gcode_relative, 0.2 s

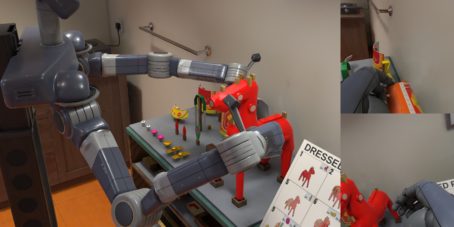R 508 -378 338, 3 86 -51, 99 4 13, 29, tips 15 25 124, 21 69 125, 4 69 125, -12 70 122, -28 72 109. L 703 124 204, 62 16 -77, 27 -96 1, 48, tips 15 -4 125, 15 -90 125, 6 -44 66, -10 -41 58, -22 -41 53. Base. Camera 134 -1200 832, 18 88 -44, 98 -21 -4

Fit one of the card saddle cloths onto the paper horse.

T1 G91 G1 X0.0 Y0.0 Z0.0 A0.0 B0.0 C0.0 S29.3
T2 G91 G1 X6.2 Y-31.8 Z25.1 A-2.6 B-1.3 C-5.1 S33.5
